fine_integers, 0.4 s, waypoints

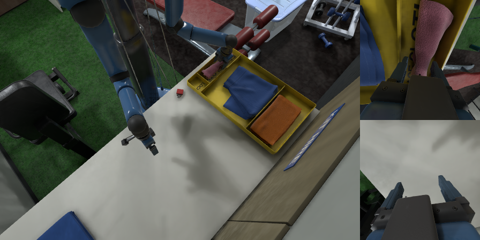R 410 -337 158, 11 0 -99, 98 -14 10, 94. L 285 352 43, -18 0 -98, -98 1 18, 61. Base. Camera 783 -437 1206, -31 26 -91, 70 71 -4
41008,-33699,15833,23199,20070,1183,9389,28494,35203,4259,21188,-21366,-1883,6129,0,0,0

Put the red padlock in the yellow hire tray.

41012,-33705,15828,23199,20071,1184,9389,28887,34450,9912,21710,-21524,-1181,6129,-5,0,0
